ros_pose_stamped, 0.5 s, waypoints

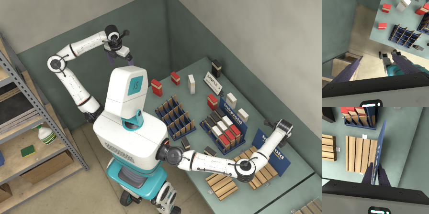R 415 -608 133, -3 1 -100, 89 -46 -3, 18. L 347 270 412, 0 0 -100, 0 -100 0, 128. Base. Camera -415 -572 1716, 42 34 -84, 52 -85 -8
right_pose: {position: {x: 0.4146, y: -0.6082, z: 0.1335}, orientation: {x: -0.853, y: -0.521, z: 0.010, w: 0.014}}
right_gripper: {position: 0.0180}
left_pose: {position: {x: 0.3469, y: 0.2697, z: 0.4118}, orientation: {x: 1.000, y: 0.000, z: 0.000, w: 0.000}}
left_gripper: {position: 0.1280}
base: {forward: 0.0000, left: 0.0000, turn_left: 0.000}

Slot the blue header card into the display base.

right_pose: {position: {x: 0.4141, y: -0.6080, z: 0.1293}, orientation: {x: -0.856, y: -0.517, z: 0.009, w: 0.010}}
right_gripper: {position: 0.0000}
